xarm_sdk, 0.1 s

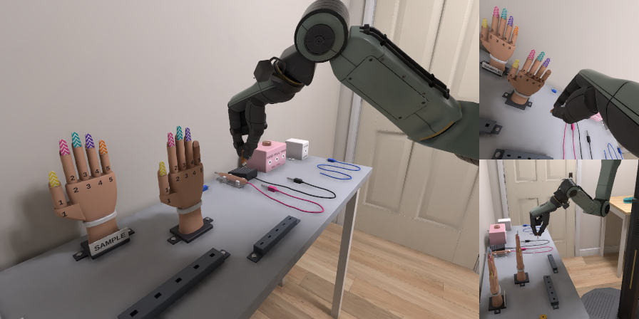R 326 498 202, 13 6 -99, 90 41 14, 0, tips 19 49 149, 22 65 150, 8 54 76, -13 50 68. Base. Camera -157 622 349, 92 -21 -32, -23 -97 -2
arm.set_servo_cartesian([325.5, 498.2, 202.1, 171.9, -0.2, 114.7])
arm.set_gripper_position(0)
arm.move_thumb(19.4, 48.6, 148.5)
arm.move_index(22.2, 64.7, 150.1)
arm.move_middle(8.1, 53.9, 76.0)
arm.move_ring(-13.3, 50.4, 68.4)
base.move(0.0, 0.0, 0.0)

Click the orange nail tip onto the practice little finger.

arm.set_servo_cartesian([336.0, 529.6, 237.3, 171.9, -0.2, 114.7])
arm.move_thumb(21.0, 61.6, 143.9)
arm.move_index(23.9, 52.5, 145.3)
arm.move_middle(8.0, 53.4, 76.5)
arm.move_ring(-13.3, 50.5, 68.1)
